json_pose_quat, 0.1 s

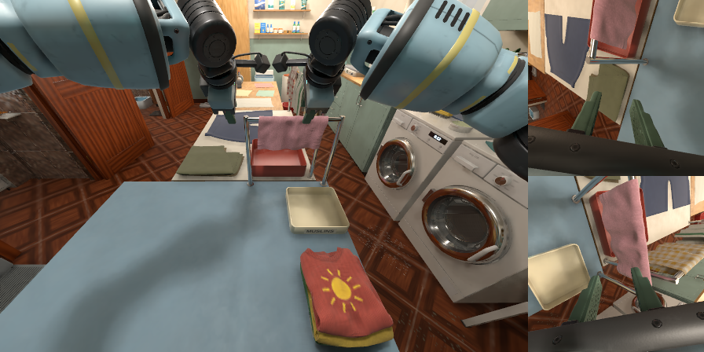R 662 -114 1187, 61 0 -79, 79 0 61, 42. L 659 84 1188, 62 0 -78, -78 1 -62, 40. Base. Head 0 39. Camera 188 -1 1349, 78 0 -63, 0 -100 0
{"right": {"position": [0.662, -0.114, 1.187], "rotation": [0.225, 0.669, 0.671, 0.228], "gripper": 0.042}, "left": {"position": [0.659, 0.084, 1.188], "rotation": [0.232, -0.665, 0.671, -0.233], "gripper": 0.040}, "base": [0.000, 0.000, 0.000], "head": [-0.001, 0.682]}

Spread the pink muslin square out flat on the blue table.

{"right": {"position": [0.663, -0.114, 1.187]}, "base": [0.003, -0.009, 0.000], "head": [-0.001, 0.684]}
